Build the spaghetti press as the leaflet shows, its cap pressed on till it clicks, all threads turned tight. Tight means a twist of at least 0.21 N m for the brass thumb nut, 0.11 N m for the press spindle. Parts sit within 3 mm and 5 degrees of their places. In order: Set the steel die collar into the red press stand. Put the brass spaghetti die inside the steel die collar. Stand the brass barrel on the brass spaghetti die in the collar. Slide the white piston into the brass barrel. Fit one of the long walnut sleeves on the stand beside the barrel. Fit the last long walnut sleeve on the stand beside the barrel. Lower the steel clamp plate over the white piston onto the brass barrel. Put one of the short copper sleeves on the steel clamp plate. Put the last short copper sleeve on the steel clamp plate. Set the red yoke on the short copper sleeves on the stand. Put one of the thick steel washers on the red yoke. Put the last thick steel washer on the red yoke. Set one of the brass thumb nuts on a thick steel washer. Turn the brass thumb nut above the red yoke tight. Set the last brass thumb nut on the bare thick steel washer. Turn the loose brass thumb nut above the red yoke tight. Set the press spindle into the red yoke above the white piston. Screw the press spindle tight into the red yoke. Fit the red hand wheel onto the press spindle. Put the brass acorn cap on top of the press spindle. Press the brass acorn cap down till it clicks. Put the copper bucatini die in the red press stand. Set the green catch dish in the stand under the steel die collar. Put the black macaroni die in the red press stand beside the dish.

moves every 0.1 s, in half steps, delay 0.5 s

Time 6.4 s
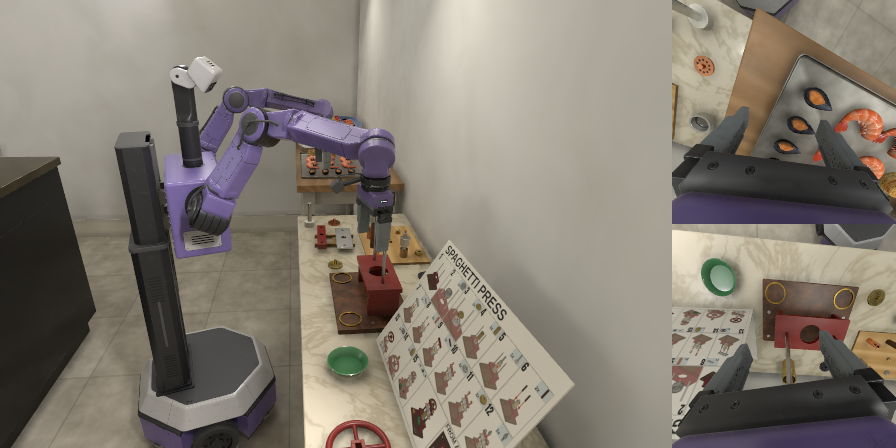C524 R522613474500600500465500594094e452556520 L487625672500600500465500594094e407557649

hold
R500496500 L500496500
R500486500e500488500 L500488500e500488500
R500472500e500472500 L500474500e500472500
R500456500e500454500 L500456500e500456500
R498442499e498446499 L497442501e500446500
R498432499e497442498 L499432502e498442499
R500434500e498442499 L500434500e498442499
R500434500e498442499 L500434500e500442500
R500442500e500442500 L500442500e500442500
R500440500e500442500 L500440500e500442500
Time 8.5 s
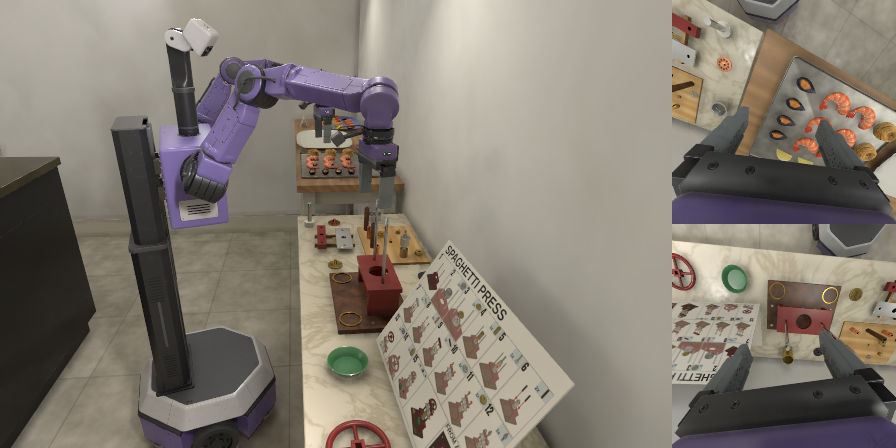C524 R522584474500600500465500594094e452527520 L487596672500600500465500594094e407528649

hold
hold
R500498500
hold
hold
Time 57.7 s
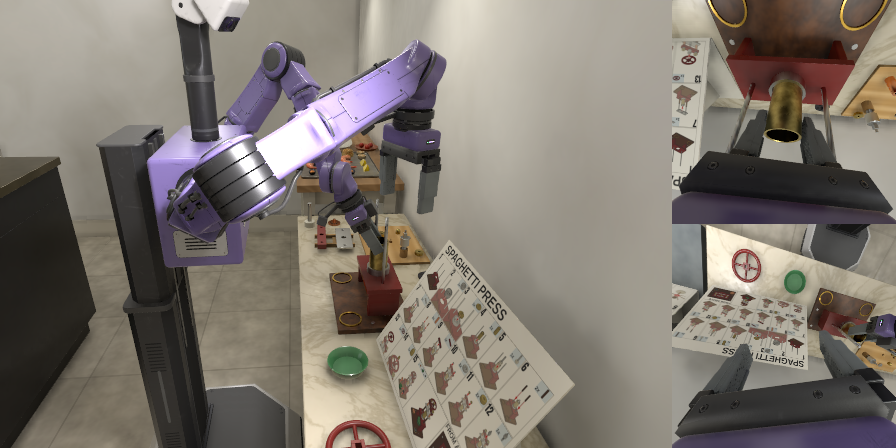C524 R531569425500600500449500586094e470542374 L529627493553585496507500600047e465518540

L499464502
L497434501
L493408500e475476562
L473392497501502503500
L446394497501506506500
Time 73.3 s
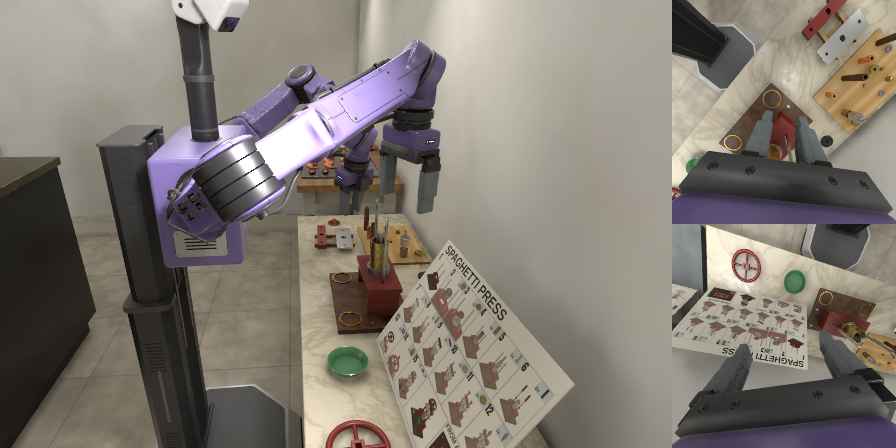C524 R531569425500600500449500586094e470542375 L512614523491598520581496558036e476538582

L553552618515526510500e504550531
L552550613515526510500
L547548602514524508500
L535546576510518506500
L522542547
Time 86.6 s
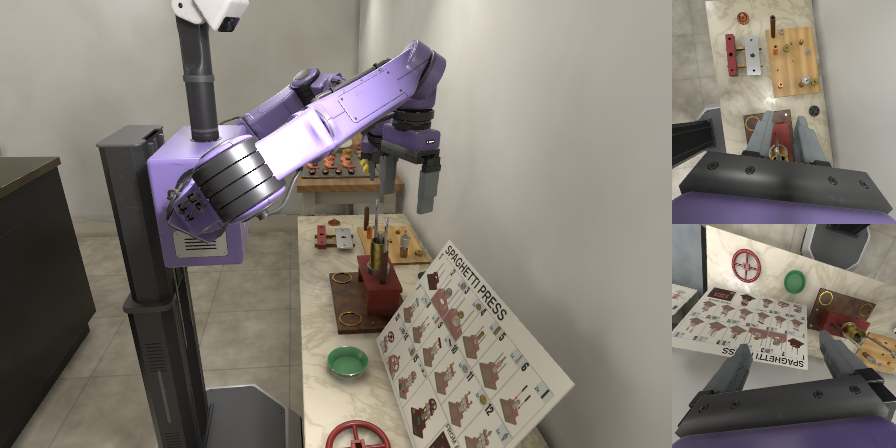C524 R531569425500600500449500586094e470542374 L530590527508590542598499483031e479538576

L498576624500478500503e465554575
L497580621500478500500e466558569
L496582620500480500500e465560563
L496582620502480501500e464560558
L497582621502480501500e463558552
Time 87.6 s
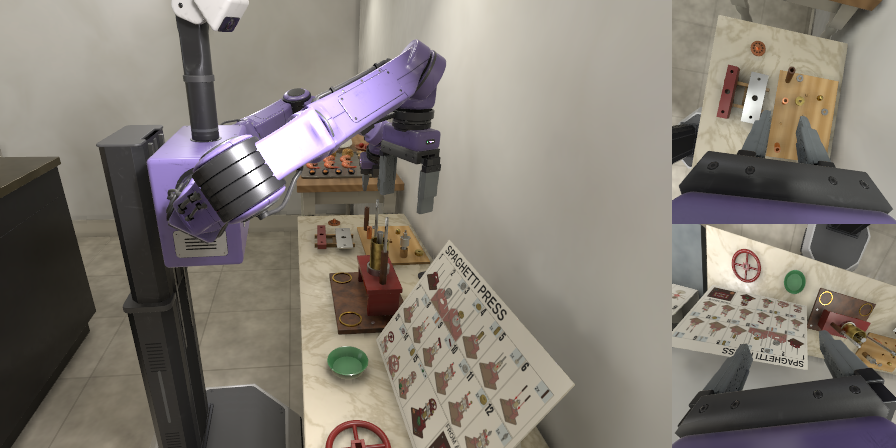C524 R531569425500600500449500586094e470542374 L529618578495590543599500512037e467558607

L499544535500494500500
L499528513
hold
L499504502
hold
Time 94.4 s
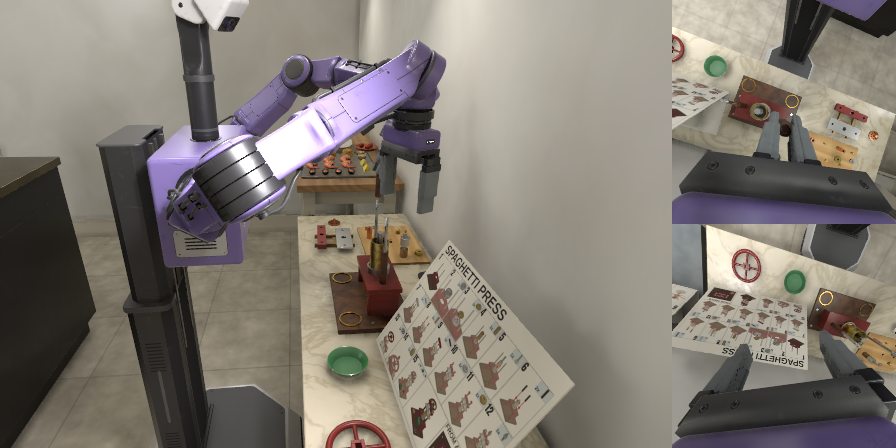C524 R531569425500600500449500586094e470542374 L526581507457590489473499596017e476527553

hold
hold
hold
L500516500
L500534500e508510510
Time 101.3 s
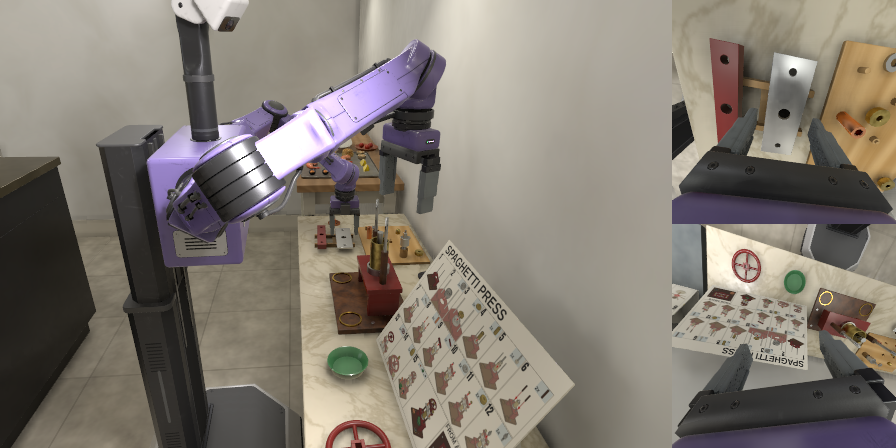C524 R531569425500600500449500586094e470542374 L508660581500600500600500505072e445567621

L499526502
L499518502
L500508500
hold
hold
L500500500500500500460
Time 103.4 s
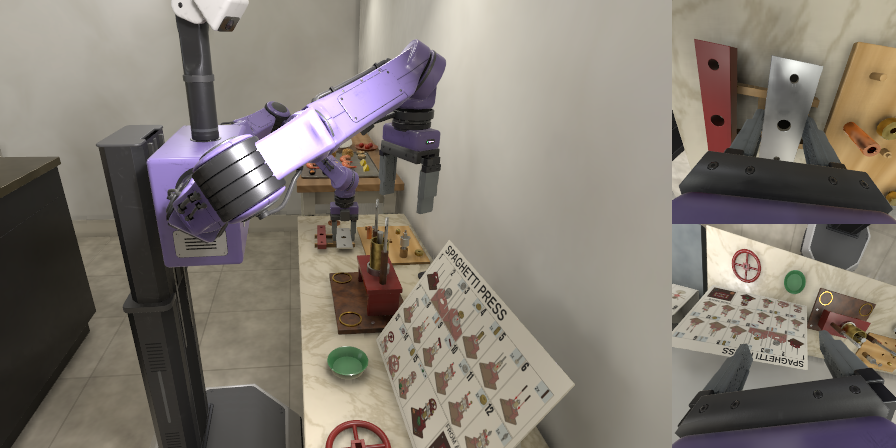C524 R531569425500600500449500586094e470542374 L508666582500600500600500505054e446568620

L501380491e459482510
L503368483e468480506
L507364469
L511368455
L516376437
L519384420500498500500
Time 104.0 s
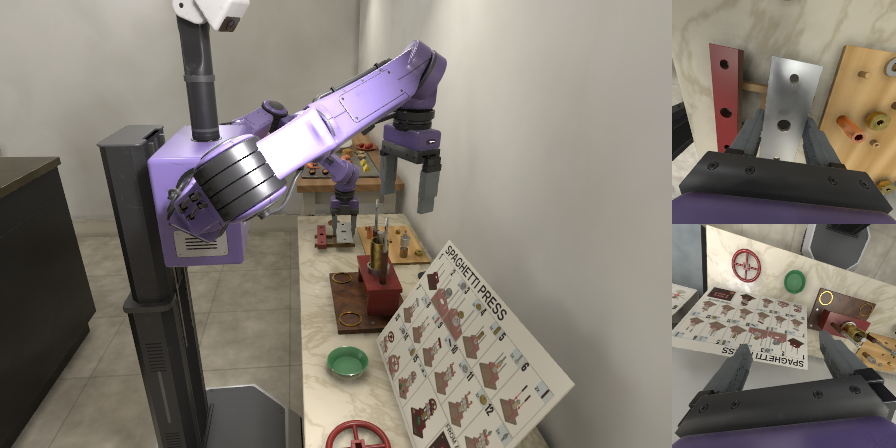C524 R531569425500600500449500586094e470542374 L508654582500600500600500505054e441565622

L521392407
L522398401
L523402399500498500500e556426445
L524404397
L524408394
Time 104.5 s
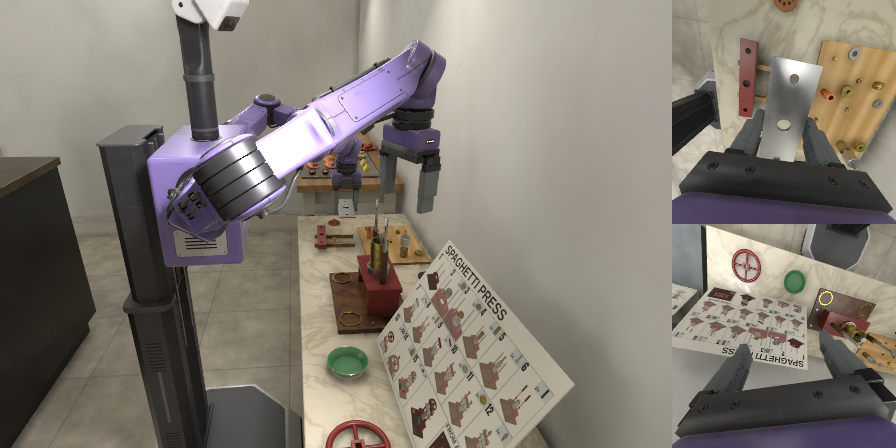C524 R531569425500600500449500586094e470542374 L510631575500600500600500505054e442557620

L524412390500498500500
L524418386
L527424382498498499500e553446415
L528436376498498499500
L529446374
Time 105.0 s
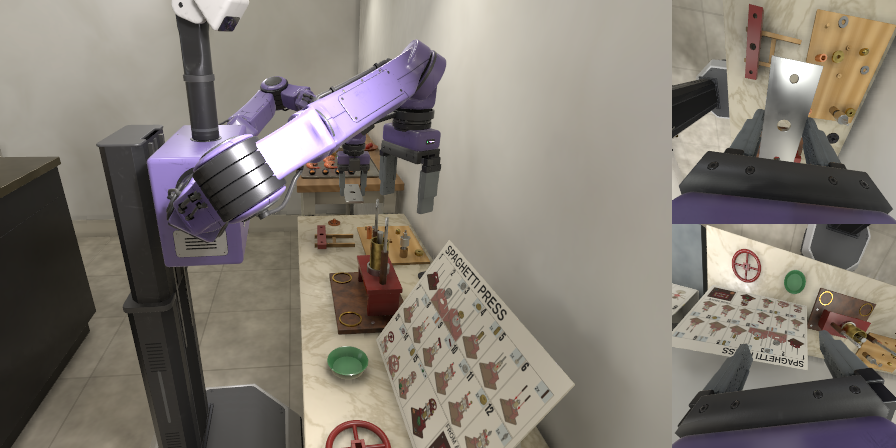C524 R531569425500600500449500586094e470542374 L514612556500600500600500507054e453542609

L531456371498498499500
L531464368e553476392
L530470365e553486389
L530476365498498499500
L528486376
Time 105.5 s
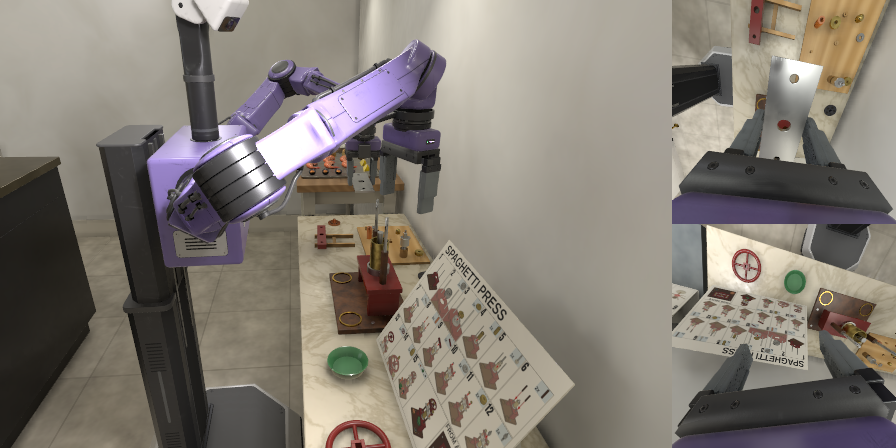C524 R531569425500600500449500586094e470542375 L520597533500600500600500508054e463531592

L527496389
L520512416
L515526441
L508534468500498500500
L504536486
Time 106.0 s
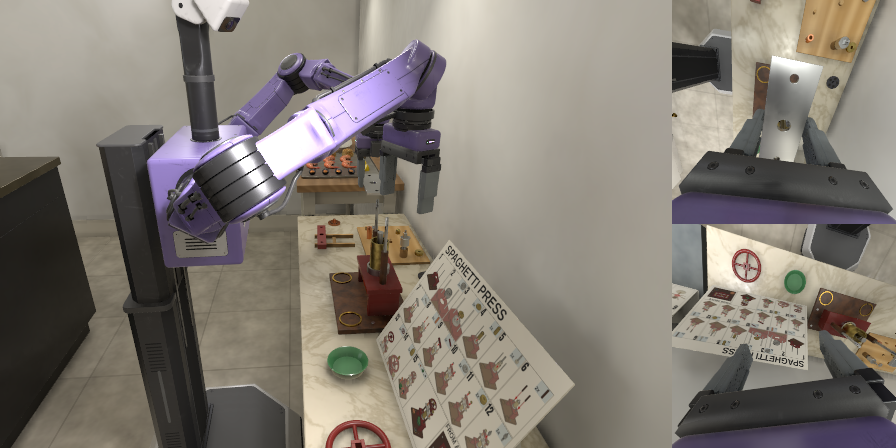C524 R531569425500600500449500586094e470542375 L526591507500600500600500509054e473527570

L502526497
L502516501
L500506500
hold
hold
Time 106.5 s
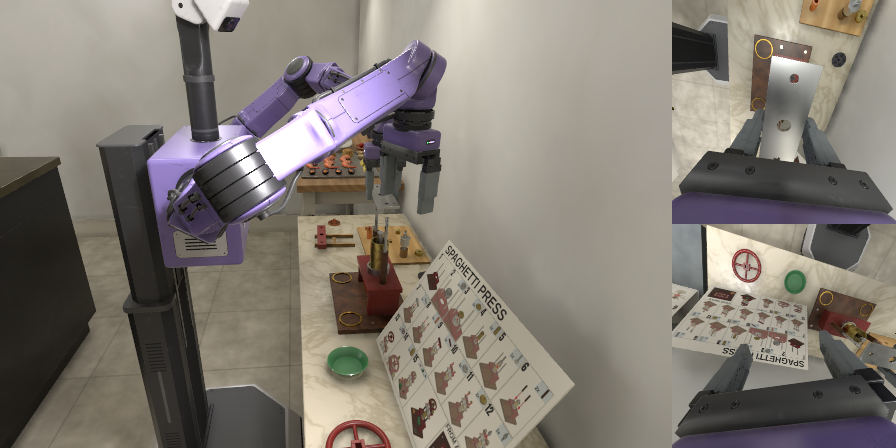C524 R531569425500600500449500586094e470542375 L529595492500600500600500510054e478529558

hold
hold
L499498502
L499502502e505506508
L499506502
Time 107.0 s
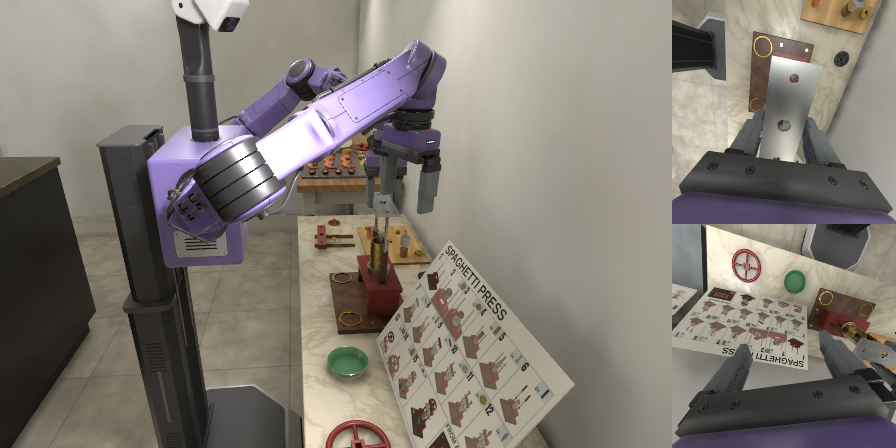C524 R531569425500600500449500586094e470542375 L529597492500600500600500510054e478530558

L499510502
L499512502
L499512502
hold
L500504500
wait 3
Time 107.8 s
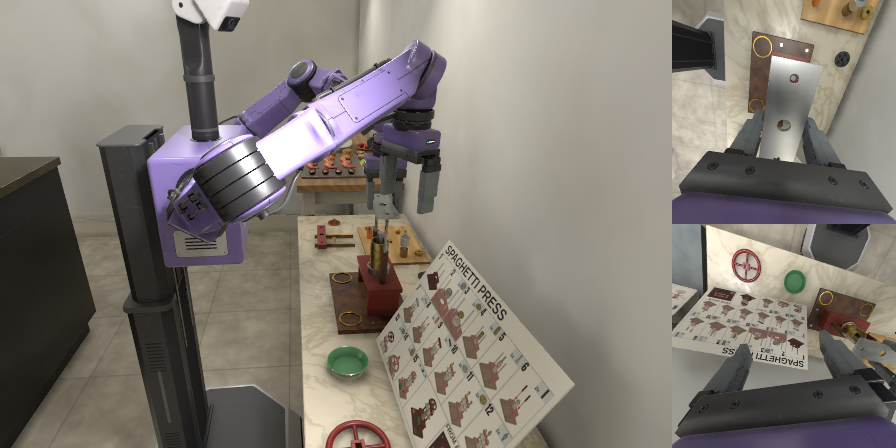C524 R531569425500600500449500586094e470542374 L529599493500600500599500510054e479531559

L497512501
L497528501
L497550501
L500564500
L500564500
L500554500
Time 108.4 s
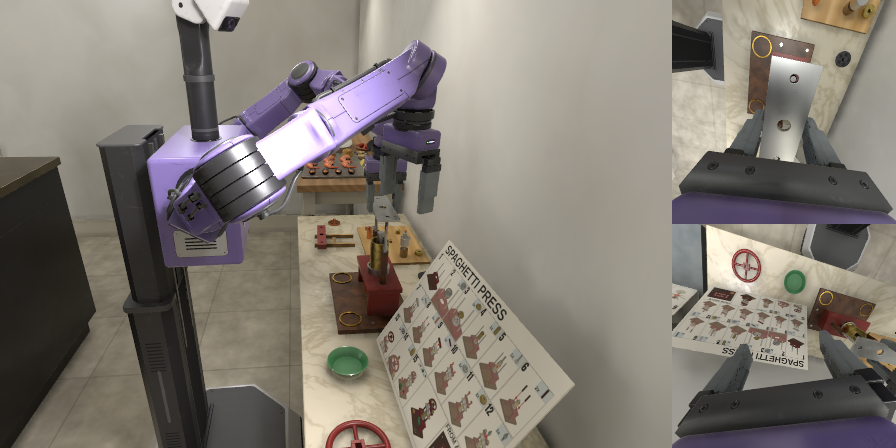C524 R531569425500600500449500586094e470542374 L529601493500600500600500510054e480532559

L500534500
hold
hold
hold
hold
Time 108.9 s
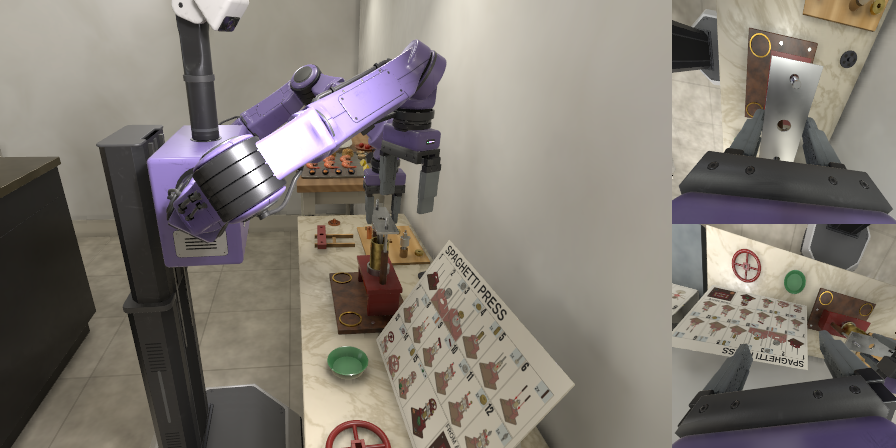C524 R531569425500600500449500586094e470542374 L529611493499600500600501510054e482535558

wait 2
L498500499
L498502499
L498506499
L500510500
L500512500
L499512502e504510505
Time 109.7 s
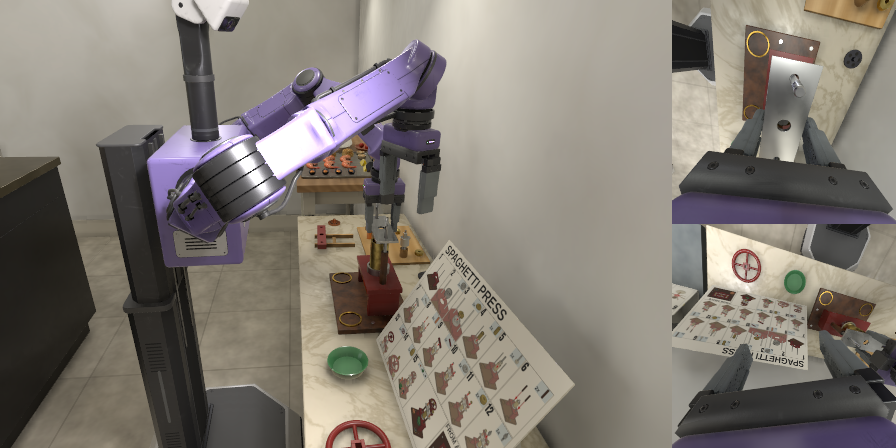C524 R531569425500600500449500586094e470542374 L529615492500600500600500510054e483536558

L497512501
L500498500
hold
hold
L500498500
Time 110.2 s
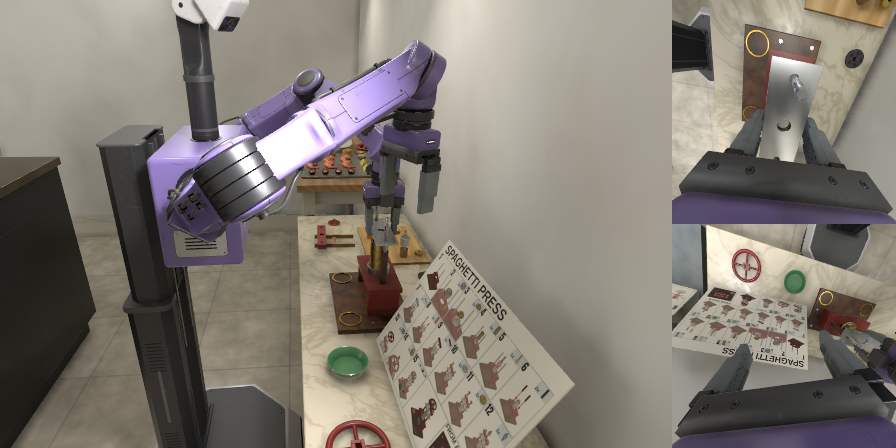C524 R531569425500600500449500586094e470542374 L529616492500600500600500510054e483537558

hold
hold
hold
L497494501
L496492502
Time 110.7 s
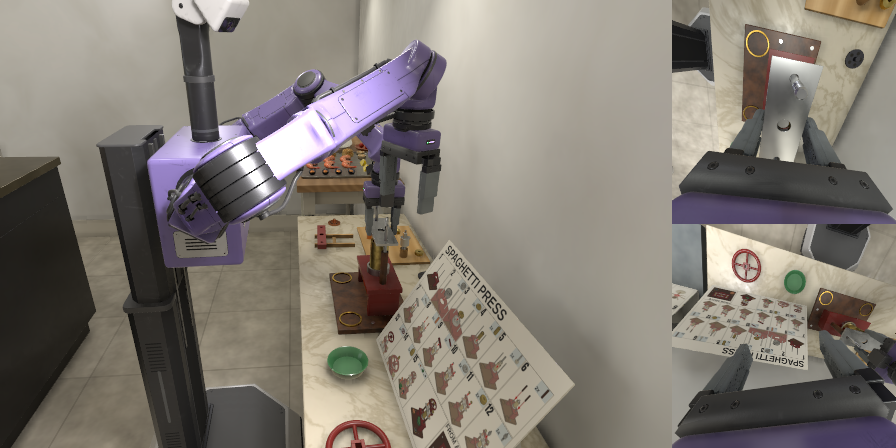C524 R531569425500600500449500586094e470542375 L529616492499600500600501510054e483537558

L496496502
L497500501
L497508501
L497510501
L497512501
L497512501
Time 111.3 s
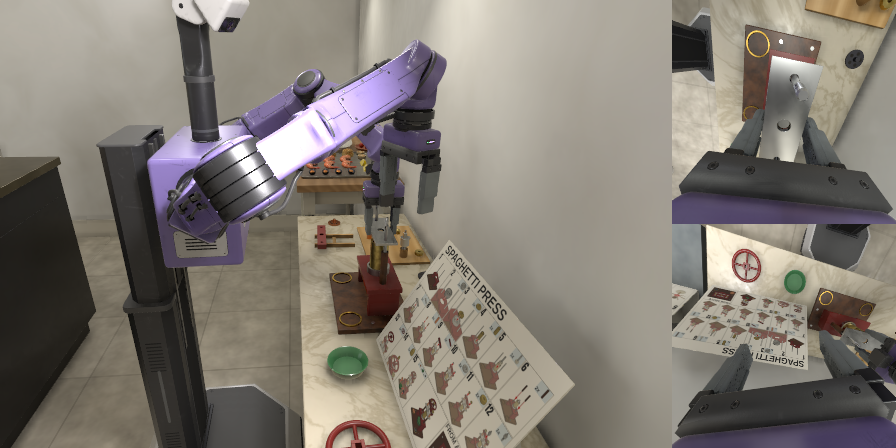C524 R531569425500600500449500586094e470542375 L529616493500600500600500510054e483537559

L497512501
L497512501500500500500
L497512501
L497514501
L497514501
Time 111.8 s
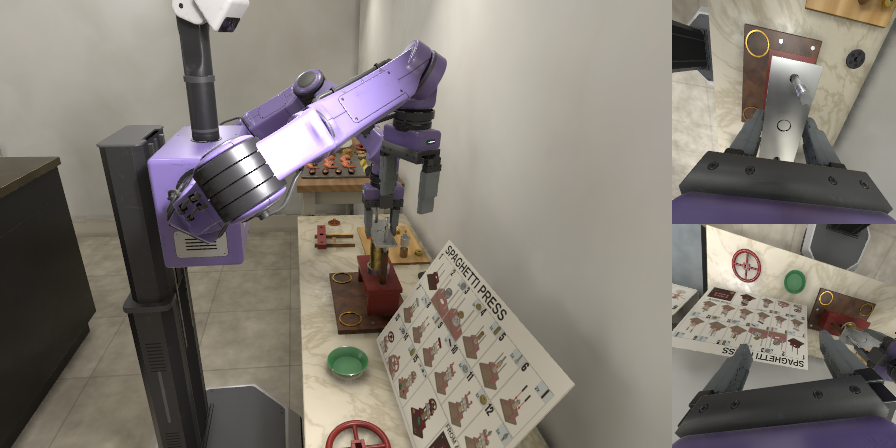C524 R531569425500600500449500586094e470542375 L529618493500600500600500510054e483537559

L497512501
L497508501
hold
L499494502
hold
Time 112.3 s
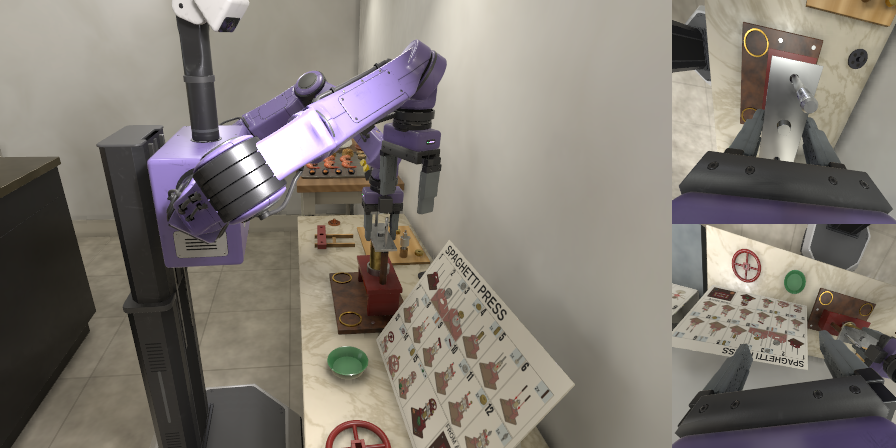C524 R531569425500600500449500586094e470542375 L529621493500600500600500510054e484538558

hold
hold
hold
hold
hold
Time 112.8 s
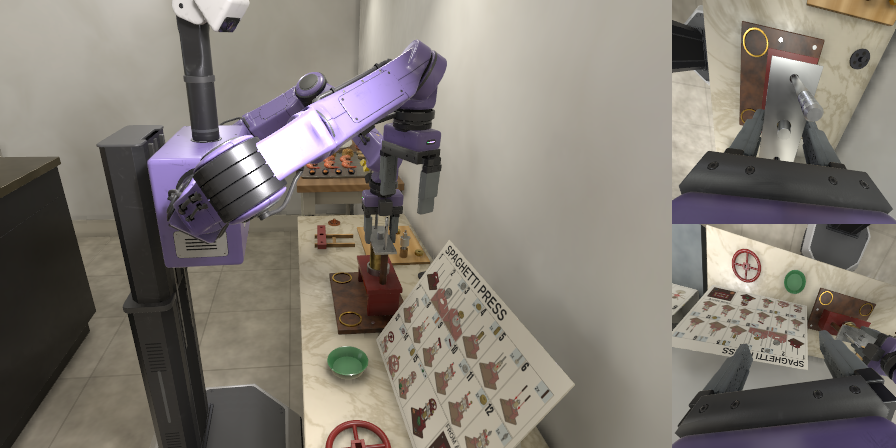C524 R531569425500600500449500586094e470542375 L529622493500600500600500510054e484539558

L498498499
L500500500
L500502500
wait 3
L497500501500500500510
hold
hold
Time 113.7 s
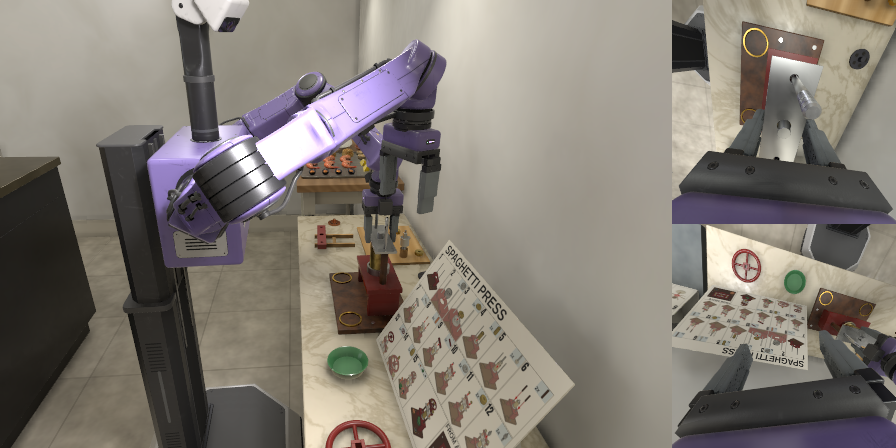C524 R531569425500600500449500586094e470542375 L529622493500600500600500510054e484539558

hold
L500500500
L500488500
L497472501
L482448506
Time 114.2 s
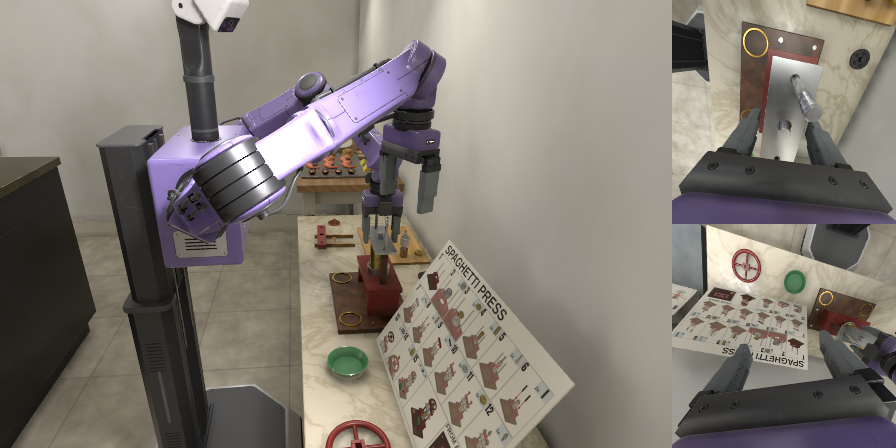C524 R531569425500600500449500586094e470542375 L529622493500600500600500510064e484539558

L461432513500498500496
L429436526500496500500
L401454537500494500495e444444559
L391480557500492500500e442454574
L403502576500490500497e444470585
L445522595500490500500e458492587
L494540607501490503497e475514581
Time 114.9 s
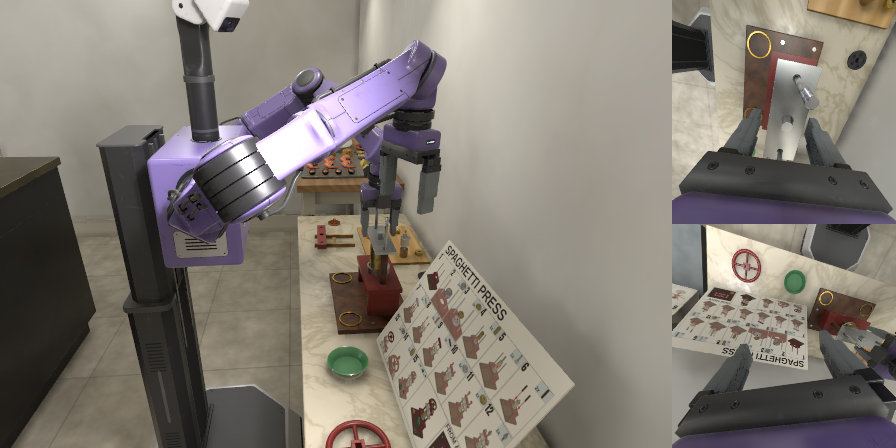C524 R531569425500600500449500586094e470542375 L526615494500600500599500510060e480533561

L535550614501490503500e491532575
L558556614501492503497
L567556612502492501500
L570556610500492500497
L570556610501492498500
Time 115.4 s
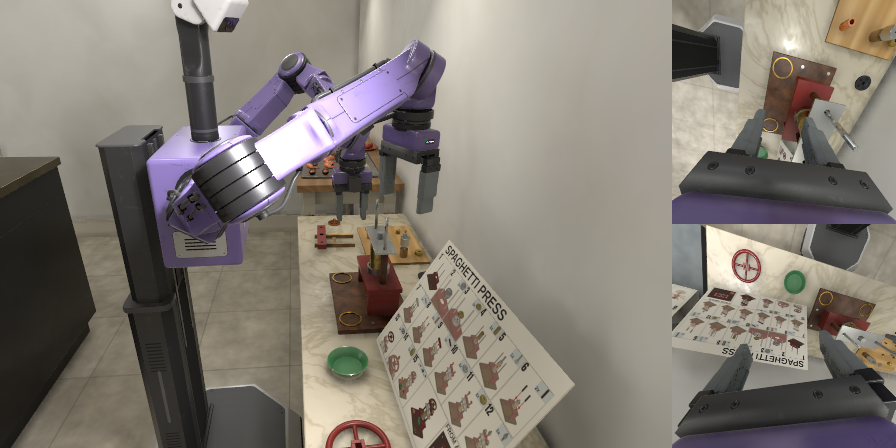C524 R530568425500600500449500586094e470542375 L509613508501600499599499517049e470527577

L569560609501492498497e507550545
L564570601501492498500e512554538
L558584593503492499500e519560531
L546598574
L535606553
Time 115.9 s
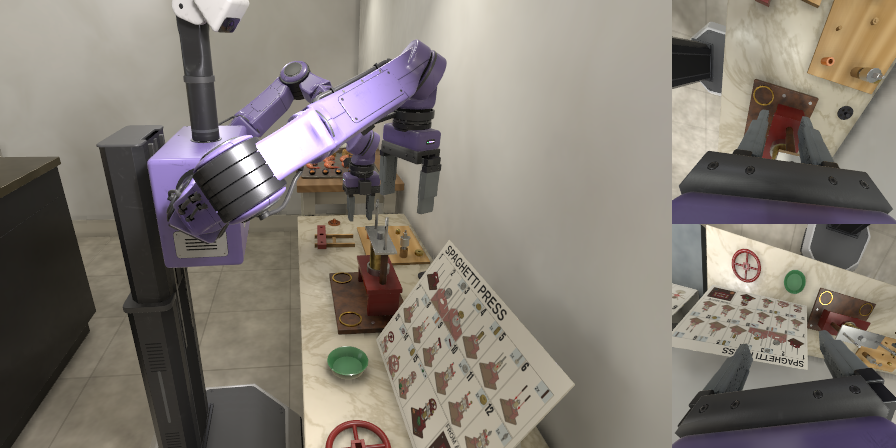C524 R531569425500600500449500586094e470542375 L520623528500600499598500522043e470536589

L520596532
L512576515
L504548505498500499500
L502526501
L500510500
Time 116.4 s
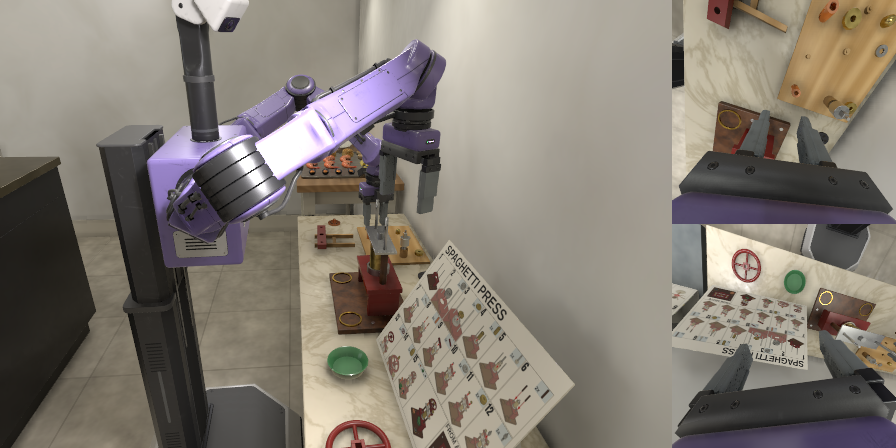C524 R531569425500600500449500586094e470542375 L533640548500600500596500526040e474547594

hold
hold
hold
hold
L499510502
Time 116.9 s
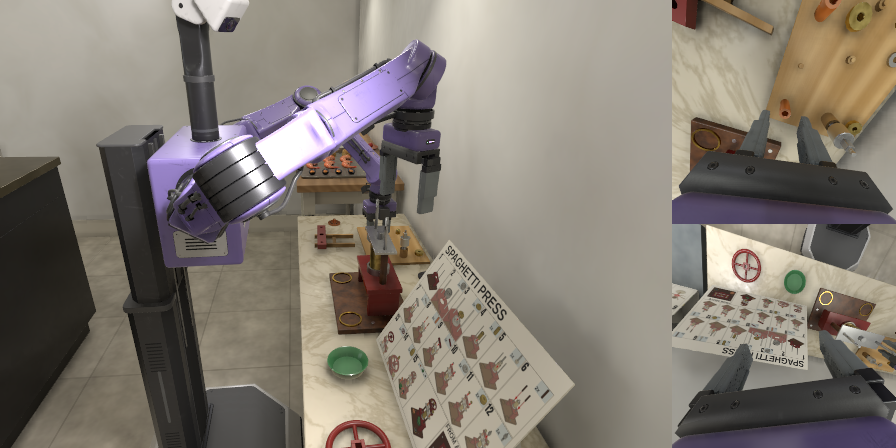C524 R531569425500600500449500586094e470542375 L534651550500600500596500527040e477552594

L500522504
L499538506
L500546504e511524497
L501546503e511526497
L499540502e511524497
L500526500e506514499
L500516500e504508498
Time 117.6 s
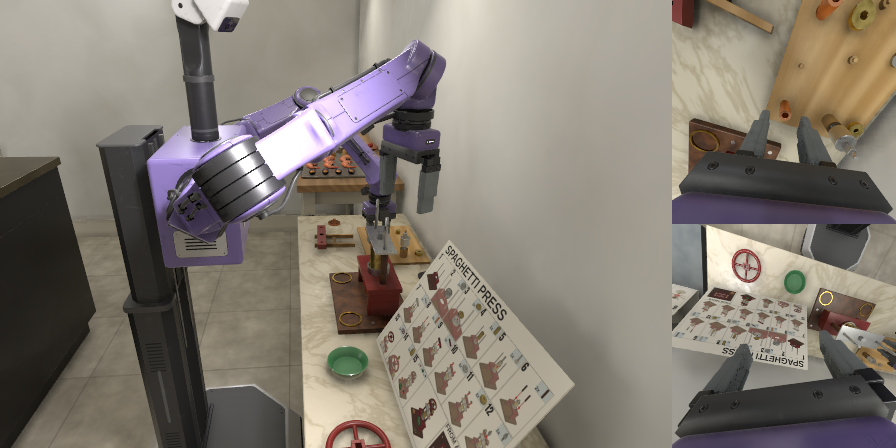C524 R531569425500600500449500586094e470542375 L534653550500600499596500527040e478553593

Le504506498
hold
hold
L499500502501500498460
hold
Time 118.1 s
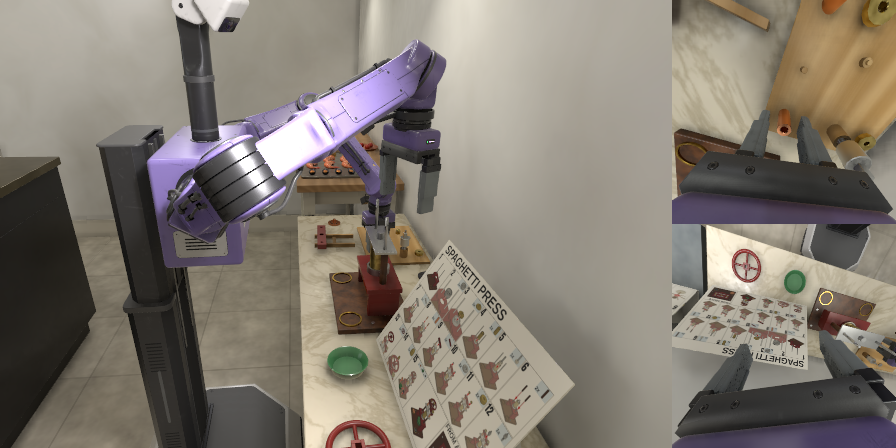C524 R531569425500600500449500586094e470542375 L534660550500600499596500527040e480557593

hold
hold
hold
hold
L500484500
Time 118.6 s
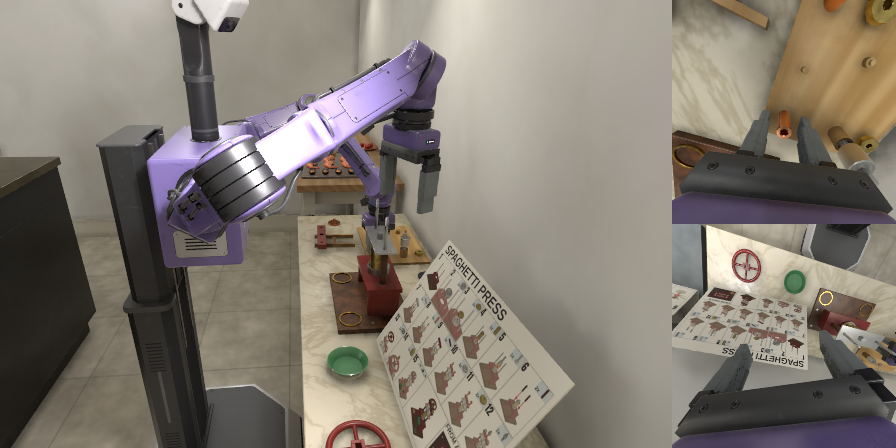C524 R531569425500600500449500586094e470542375 L534661551500600500596500527018e480557593

L500464500
L500430500
L500402500e471454512
L499378497e465448514
L500364493e464444508
L504360479e473442495
L510364461e483444478
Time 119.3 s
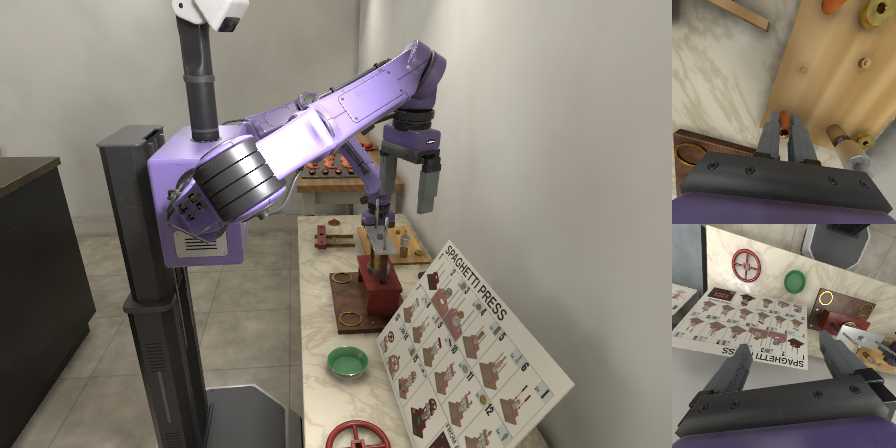C524 R531569425500600500449500586094e470542375 L534657551501600500596499527017e478555593

L518378433e501450456
L525394412
L528414390
L531428378
L528438372
